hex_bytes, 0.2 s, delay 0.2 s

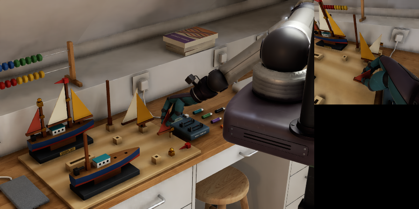R 27 809 1484, -44 82 -37, -64 0 77, 0, tips 16 39 124, 24 53 125, 7 52 125, -10 41 57, -22 41 52. Base. Camera 891, 0 45 90, 100 1 0

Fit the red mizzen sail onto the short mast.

8E77E97A4800800800FFF8008008008008008008008008008058167F77F88157EC800800800
